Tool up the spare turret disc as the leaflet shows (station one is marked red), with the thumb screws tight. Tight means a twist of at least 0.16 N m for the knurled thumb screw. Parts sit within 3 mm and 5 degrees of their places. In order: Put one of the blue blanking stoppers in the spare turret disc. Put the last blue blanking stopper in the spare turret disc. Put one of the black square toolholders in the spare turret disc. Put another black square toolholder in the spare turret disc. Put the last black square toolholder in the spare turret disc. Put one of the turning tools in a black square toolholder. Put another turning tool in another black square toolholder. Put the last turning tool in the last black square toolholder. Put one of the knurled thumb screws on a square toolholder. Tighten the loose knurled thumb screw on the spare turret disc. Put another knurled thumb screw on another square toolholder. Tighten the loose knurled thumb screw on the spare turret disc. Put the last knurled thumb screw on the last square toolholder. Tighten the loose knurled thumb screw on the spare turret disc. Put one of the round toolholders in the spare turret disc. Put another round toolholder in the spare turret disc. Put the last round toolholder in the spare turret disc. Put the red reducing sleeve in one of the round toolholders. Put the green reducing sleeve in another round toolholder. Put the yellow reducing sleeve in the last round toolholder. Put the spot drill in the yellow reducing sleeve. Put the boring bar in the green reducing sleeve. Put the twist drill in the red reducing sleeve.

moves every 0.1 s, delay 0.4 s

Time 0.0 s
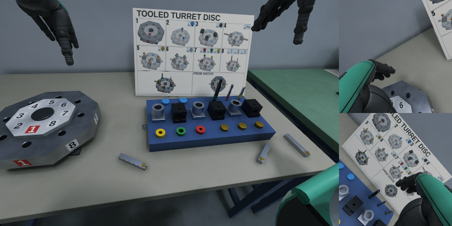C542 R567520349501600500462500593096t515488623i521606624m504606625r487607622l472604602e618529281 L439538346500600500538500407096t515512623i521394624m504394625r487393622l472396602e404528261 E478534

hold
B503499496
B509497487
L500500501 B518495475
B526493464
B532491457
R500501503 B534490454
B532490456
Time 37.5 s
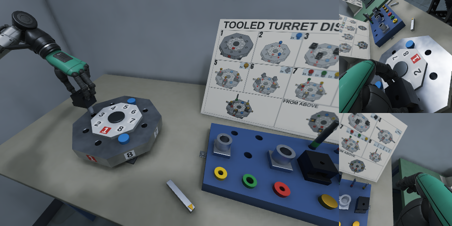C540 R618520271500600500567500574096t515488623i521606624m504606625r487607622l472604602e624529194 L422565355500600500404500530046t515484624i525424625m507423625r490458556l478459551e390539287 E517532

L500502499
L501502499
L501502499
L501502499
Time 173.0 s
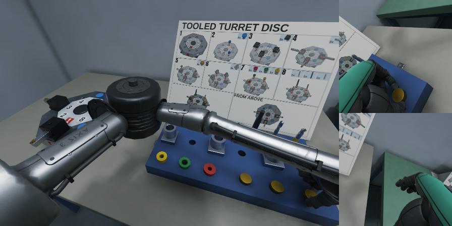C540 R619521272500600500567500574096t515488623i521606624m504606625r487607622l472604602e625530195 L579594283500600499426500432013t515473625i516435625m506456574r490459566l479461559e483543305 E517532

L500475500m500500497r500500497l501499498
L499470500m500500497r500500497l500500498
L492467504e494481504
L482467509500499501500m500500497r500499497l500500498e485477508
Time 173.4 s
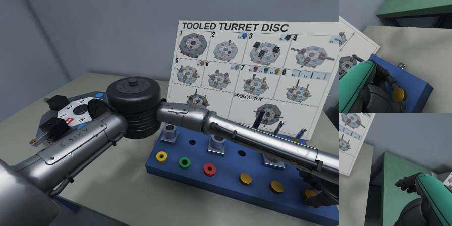C540 R619521271500600500567500574096t515488623i521606624m504606625r487607622l472604602e624530195 L579592283500600499426500432011t515472625i516436625m506456570r490459562l479460556e483542305 E517532

L465474518500498501500e467483515
L449483525500497500500e451492519
L439489530500497500500m500499498r499499499l500499499e438498520
L436491531500497500500e434500515
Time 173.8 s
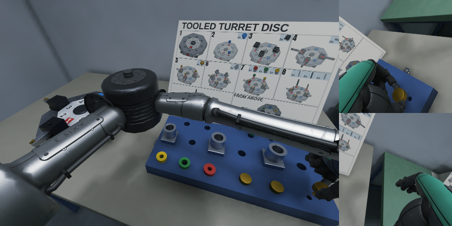C540 R619521271500600500567500574096t515488623i521606624m504606625r487607622l472604602e624530196 L577580284501600500427500432011t515472625i516436625m506456566r490460559l479460553e480535307 E517532

L436491531500496501500e432501509
L437491531499496501500r500499499e431501502
L437491531499497501500e429502495
L437491531500497501500e429502488
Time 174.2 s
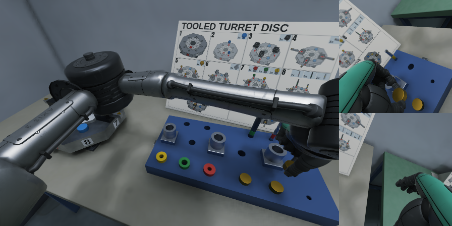C540 R619521271500600500567500574096t515488623i521606624m504606625r487607622l472604602e625530195 L557573294501600500429501430012t515472625i516436625m506456564r490458557l478459552e458533314 E517532

L437491531500497501500e431502481
L437491531500496501500e432501474
L437491531499496501500
L437490530500496501500
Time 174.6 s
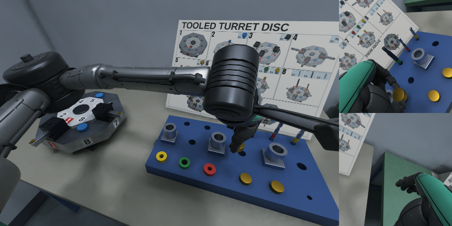C540 R619521271500600500567500574096t515488623i521606624m504606625r487607622l472604602e624530195 L531569306501600500433501426012t515472625i516436625m506455563r490457556l478459551e429533312 E517532

L437491530500497501500t503482495
L438490531500497501500
L438490531499497501500
L438490530499497500500
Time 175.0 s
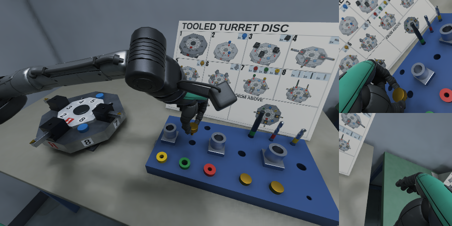C540 R619521272500600500567500574096t515488623i521606624m504606625r487607622l472604602e624530195 L506566319501600500436501423012t515472625i516436625m506455563r490457556l478459551e403535300 E517532

L438491530500496500500
L438490531500496500500
L438490531500497501500
L438491530500497501500
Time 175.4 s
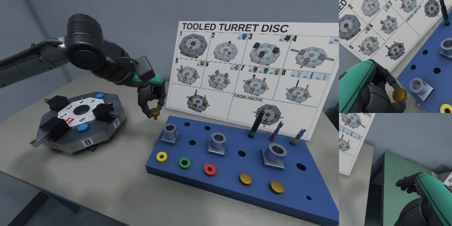C540 R619521272500600500567500574096t515488623i521606624m504606625r487607622l472604602e625530195 L481562331500600500440500420012t515472625i516435625m506455563r490457556l478459551e387535283 E517532

L442498528500497501500
L449506525500497500500
L466517516
L483523508
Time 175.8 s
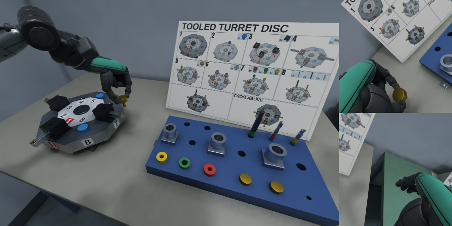C540 R619521272500600500567500574096t515488623i521606624m504606625r487607622l472604602e625530195 L456559344500600500443500418012t515472625i516435625m506455563r490457556l478459551e380535270 E517532

L496518502
L500508500
hold
hold
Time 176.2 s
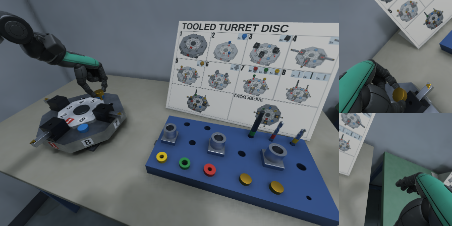C540 R619521272500600500567500574096t515488623i521606624m504606625r487607622l472604602e625530195 L438562352500600500446500416012t515472625i516435625m506455563r490457556l478459551e378535265 E517532

hold
L501500500
L501502501
L501505501
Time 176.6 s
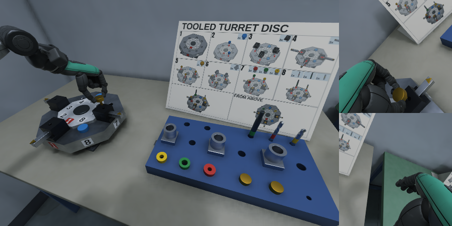C540 R619521272500600500567500574096t515488623i521606624m504606625r487607622l472604602e625530195 L437566352500600500446500416012t515472625i516435625m506455563r490457556l478459551e378535265 E517532

L500506501
L500506500
L500505500
L500505499
L500505500e499503499
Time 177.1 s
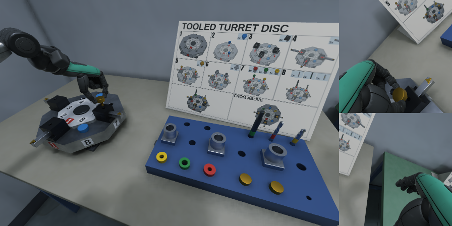C540 R619521272500600500567500574096t515488623i521606624m504606625r487607622l472604602e624530195 L437568353500600500446500416012t515472625i516435625m506455563r490457556l478459551e378535265 E517532

L500506500e499503499
L500506500e499502499
L500499500
hold
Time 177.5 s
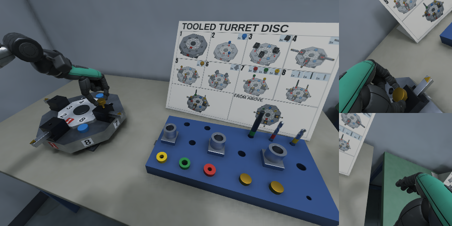C540 R619521272500600500567500574096t515488623i521606624m504606625r487607622l472604602e625530195 L437570353500600500446500416012t515472625i516435625m506455563r490457556l478459551e377535264 E517532

hold
hold
hold
hold
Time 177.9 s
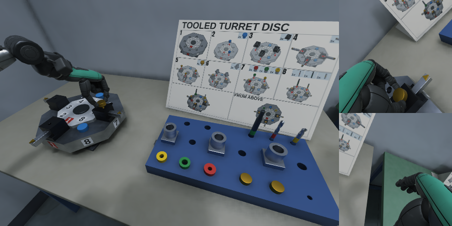C540 R619520271500600500567500574096t515488623i521606624m504606625r487607622l472604602e625530195 L437571352500600499446499416012t516472625i516435625m506455563r490457556l478459551e378535264 E517532

L500493500
L500486500
R500500500 L500487500
L500494499
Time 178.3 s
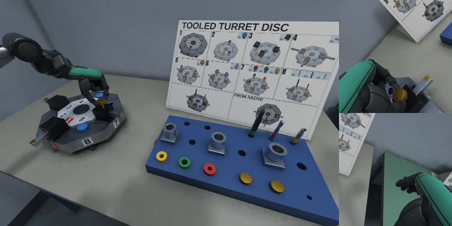C540 R619521271500600500567500574096t515488623i521606624m504606625r487607622l472604602e624530196 L437569353500600500446500416012t516472625i516436625m506455563r490457556l478459551e377535264 E517532

hold
hold
hold
L500501500
